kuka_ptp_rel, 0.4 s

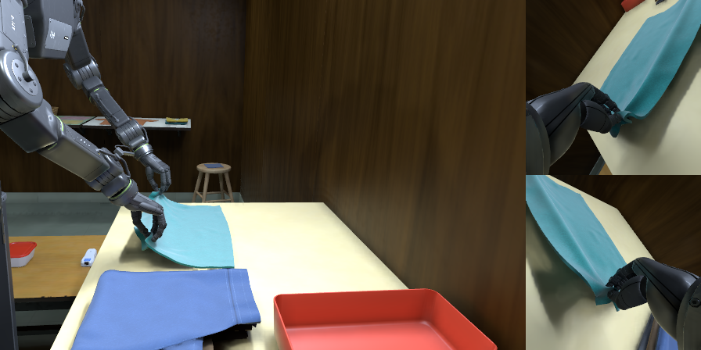R joints 18 50 -81 104 -17 -37 74, 332 -154 69, 4 2 -100, 90 43 5, 0, tips 11 40 101, 19 50 105, 4 51 106, -11 44 102, -23 45 92. L joints -5 55 -51 102 -4 -23 52, 330 238 70, 4 -2 -100, -90 43 -4, 0, tips 14 -39 102, 18 -51 106, 2 -47 104, -10 -43 102, -23 -45 92. Torso joints 938. Base. Camera 419 -1160 454, 17 96 -23, 99 -16 4

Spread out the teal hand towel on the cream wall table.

R: PTP_REL {A1 0.30, A2 0.06, A3 -0.33, A4 0.22, A5 0.54, A6 -0.14, A7 -0.59}
L: PTP_REL {A1 0.50, A2 0.14, A3 -0.49, A4 -0.04, A5 0.60, A6 -0.12, A7 -0.28}
